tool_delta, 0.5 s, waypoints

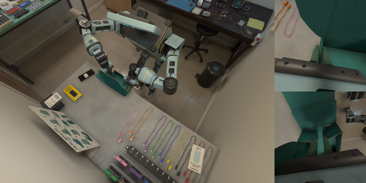R -232 970 623, 20 97 -16, 58 2 81, 19. L -95 987 484, -35 69 -64, -81 11 57, 11. Base. Camera 1883, -1 90 44, 100 1 0

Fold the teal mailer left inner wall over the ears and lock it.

R502501506499501500501 L502497501497500495489 B500500500
